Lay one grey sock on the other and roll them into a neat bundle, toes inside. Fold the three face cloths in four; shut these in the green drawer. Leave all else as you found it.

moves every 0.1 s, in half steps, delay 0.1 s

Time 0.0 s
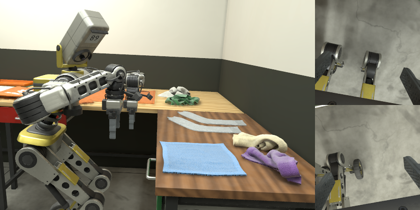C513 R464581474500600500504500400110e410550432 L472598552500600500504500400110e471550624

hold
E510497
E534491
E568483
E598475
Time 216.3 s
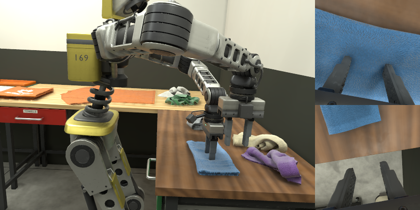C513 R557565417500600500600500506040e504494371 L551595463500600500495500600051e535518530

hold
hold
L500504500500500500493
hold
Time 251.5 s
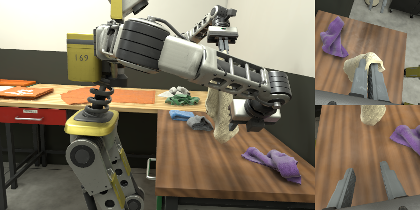C513 R561556425498564577600500502040e494501366 L563508493502577436400501498004e529498583

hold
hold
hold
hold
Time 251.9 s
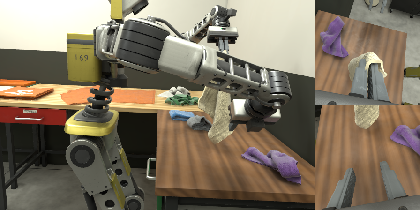C513 R561556425498564577600500502040e494501366 L563508493502577436400501498004e529498583

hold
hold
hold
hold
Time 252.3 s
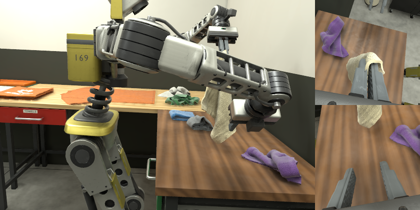C513 R561556425498564577600500502040e494501366 L563508493502577436400501498004e529498583

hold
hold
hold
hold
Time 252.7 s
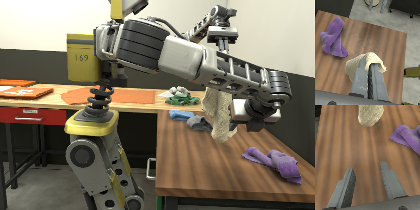C513 R561556425498564577600500502040e494501366 L563508493502577436400501498004e529498583

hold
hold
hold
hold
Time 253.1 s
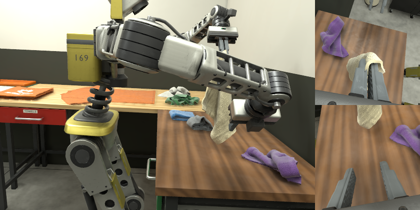C513 R561556425498564577600500502040e494501366 L563508493502577436400501498004e529498583

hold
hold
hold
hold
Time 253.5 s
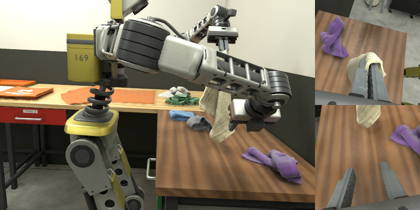C513 R561556425498564577600500502040e494501366 L563508493502577436400501498004e529498583

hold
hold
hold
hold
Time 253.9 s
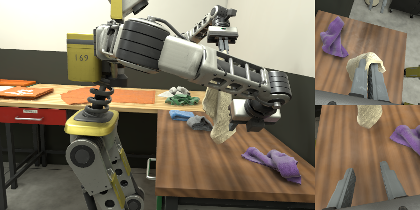C513 R561556425498564577600500502040e494501366 L563508493502577436400501498004e529498583

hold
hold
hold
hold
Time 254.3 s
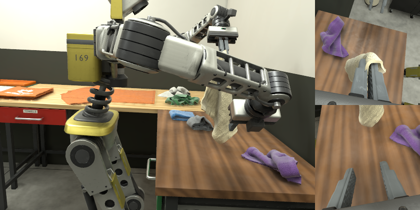C513 R561556425498564577600500502040e494501366 L563508493502577436400501498004e529498583

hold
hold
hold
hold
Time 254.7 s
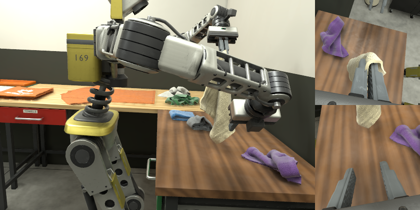C513 R561556425498564577600500502040e494501366 L563508493502577436400501498004e529498583

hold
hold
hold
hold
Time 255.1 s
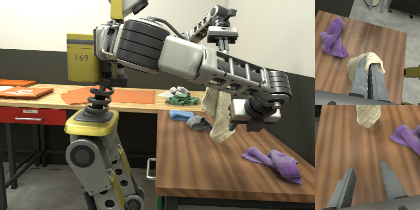C513 R561556425498564577600500502040e494501366 L563508493502577436400501498004e529498583

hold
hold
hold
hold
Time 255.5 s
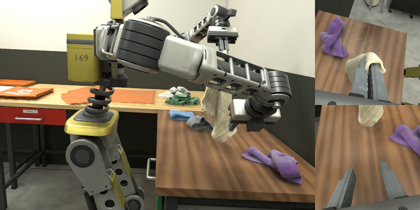C513 R561556425498564577600500502040e494501366 L563508493502577436400501498004e529498583

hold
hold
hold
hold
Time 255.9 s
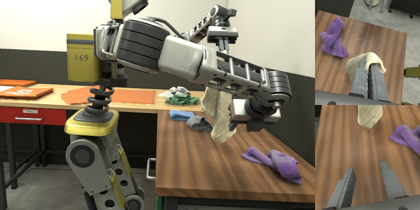C513 R561556425498564577600500502040e494501366 L563508493502577436400501498004e529498583

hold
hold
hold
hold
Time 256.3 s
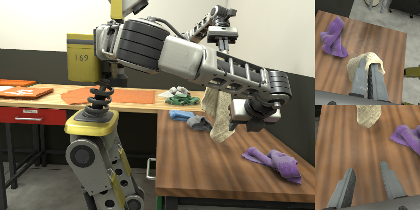C513 R561556425498564577600500502040e494501366 L563508493502577436400501498004e529498583

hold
R486498523508506499500
R474498546516510497497
R467498551518512498500
R469496549518512498500
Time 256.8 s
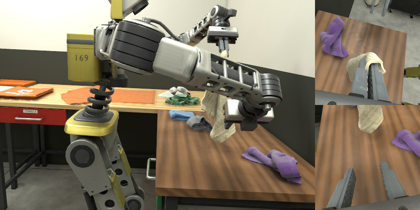C513 R558555429502560580600499498037e491502364 L563508493502577436400501498004e529498583

R469496549518514498500
R469496549518514498500
R467496549518512498500
R469496549518512498497
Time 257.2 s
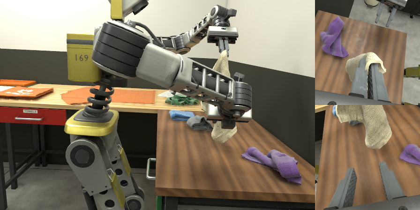C513 R551555441511548587599498488037e484504363 L563508493502577436400501498004e529498583

R471498550518512498500
R474498548516512497500
R482500541514510497500
R491502533510506497500
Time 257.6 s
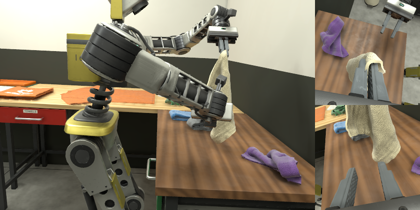C513 R545554452521536591598499478034e481505362 L563508493502577436400501498004e529498583

R495502532508506497500
R499504536510506499500
R504508545512508499500
R511510551510508499500
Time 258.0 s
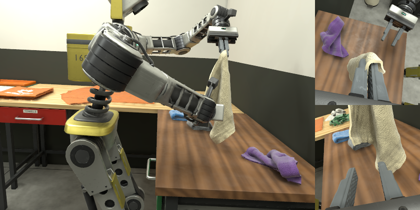C513 R544554459526528592596499473034e482510363 L563508492502577436400501498004e529498583

R515512556510508499500e522560520
R514510541508506499500e515550517
Re505522509
hold
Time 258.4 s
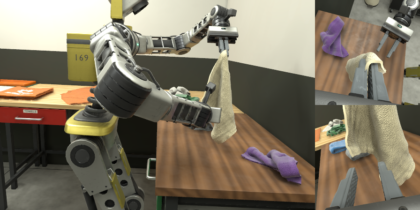C513 R546557470531521593595500468034e486522366 L563508493502577436400501498004e529498583

L500500500500500502500
hold
hold
hold
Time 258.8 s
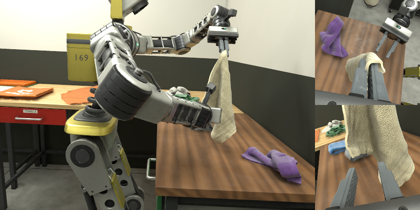C513 R547557470532521593595500468034e486522366 L563508493501577436400500498004e529498583

hold
hold
hold
hold
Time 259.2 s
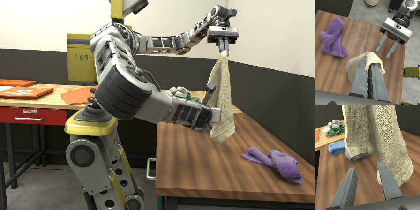C513 R546557470531521593595500468034e486522366 L563508493501577436400500498004e529498583

R493492509500506500500
R484484517500512500503e488504499
R482482518500514500500e486506499
R484484519500514500503e494504499
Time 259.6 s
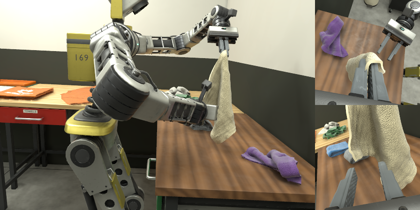C513 R544555472537521591593500462037e484523366 L563508493501577436400500498004e529498583

R488486519500514500500
R494490522500512500500
R500494524
R506500527e535502511
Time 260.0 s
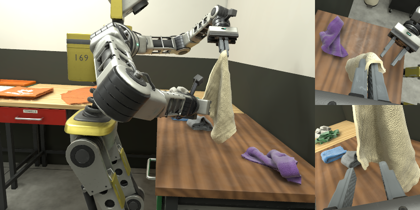C513 R542552477545521587589500454038e485523366 L563508493501577436400500498004e529498583

R510504527500500500500e541500514
R514506527e543502518
R515508529e542504520
R515508529500500500497e542504522
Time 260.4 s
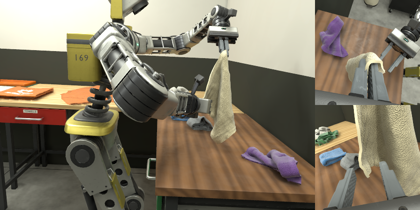C513 R545553483545521587589500454038e493524369 L563508492501577436400500498004e529498583

R515508529500500500497e542502522
R514506527e538500520
R509504515
R504502504
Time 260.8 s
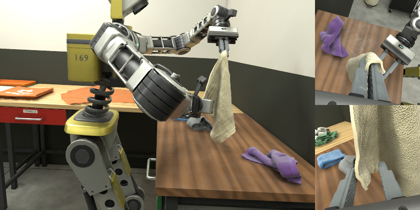C513 R548554489545521587589500454035e502525374 L563508493501577436400500498004e529498583

hold
R500500500500500500483
hold
R500500500500500500482
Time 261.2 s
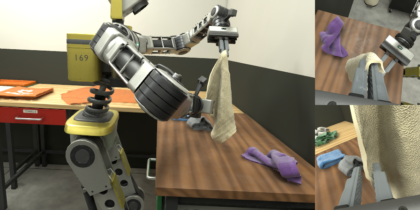C513 R548554489545521587589500454018e503525375 L563508493501577436400500498004e529498583

hold
hold
hold
hold
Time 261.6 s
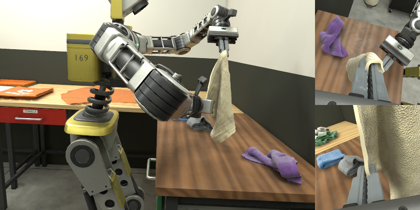C513 R548554489545521587589500454003e503525375 L563508492501577436400500498004e529498583

hold
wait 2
R495498486496498502500 L496500500
R493498471490496503500 L492500499
R489498463486494503500 L488500497
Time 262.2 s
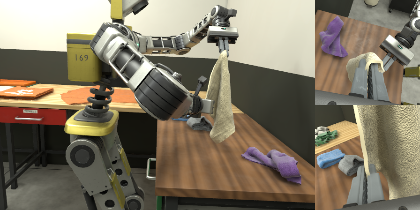C513 R548554488545522587589500454003e503523374 L563508492501577436400500498004e529498583

R490498459486492503500e490438481 L488500497502500500500
R490496455484490505500e488424479 L486500499
R490494453482490504500e485422483 L486500499
R490490453484492505500e481428484 L486502499
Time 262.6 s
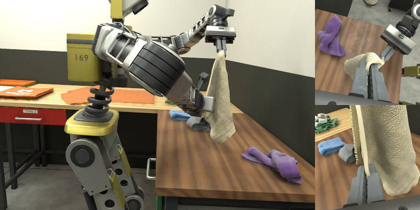C513 R546554479539533586591497459003e500509369 L560508492501577437400500498004e528498584

R492490455484492505500 L486502499502500500500
R494490459484492503500 L488502499
R497492470488494501500 L490502499
R496490478492494501500e478484494 L492502499
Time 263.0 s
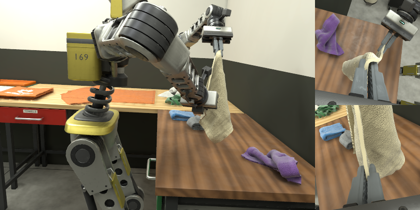C513 R544551469533544583594495465003e496494366 L557509492501578437400500498004e528498585

R496492476490494503500e471500489 L494502499
R498494474488496503500e469504487 L492502497
R499490468488496503500e465510489 L488504497502500500500
R494482455482492504500e455516488 L484508499
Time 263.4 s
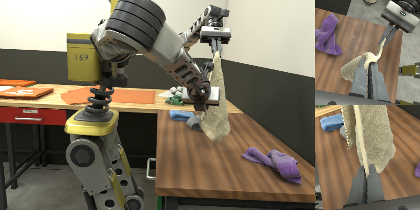C513 R543550464529551581595494469003e490492364 L555509491501578437400500498004e528498585

R493476445478488504500e449520485 L482510498502500500500
R495474443475488506500e465520491 L480514498
R497472447475486508500e480510494 L480516498502500500500
R496470451475486508500e494500497 L480516498
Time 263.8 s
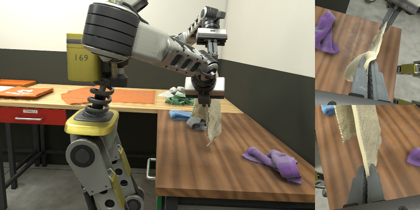C513 R542545453522564574597493477003e480496362 L551512491501579438400500498004e527499586

R496470455475486506500e502496500 L480518496502500500500
R498470460475488506500 L482522498
R499468466477488506500 L482524498
R501468472478488504500 L482524498502500500500
